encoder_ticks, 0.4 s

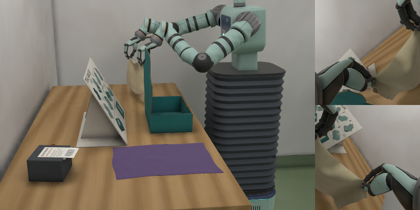R joints 72 27 -51 82 63 -83 67, 610 -3 211, 11 5 -99, 94 33 12, 0, tips 16 38 102, 17 49 103, 3 36 104. L joints 52 32 -33 107 63 -132 111, 552 164 210, 11 5 -99, -93 -34 -13, 0, tips 18 -35 103, 16 -47 104, 4 -38 105. Torso joints 283. Base. Camera 678 2081 600, -10 -95 -30, -99 10 0
2863,2355,1470,2980,2761,1106,2815,0,16,38,102,17,49,103,3,36,104,2638,2415,1674,3264,2768,541,3314,0,18,-35,103,16,-47,104,4,-38,105,283,0,0,2048

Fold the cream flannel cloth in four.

2937,2268,1507,2651,2903,1347,2312,0,15,54,94,17,40,100,4,30,101,2655,2305,1703,3178,2748,334,3522,0,16,-54,94,17,-36,100,4,-29,100,283,0,0,2048
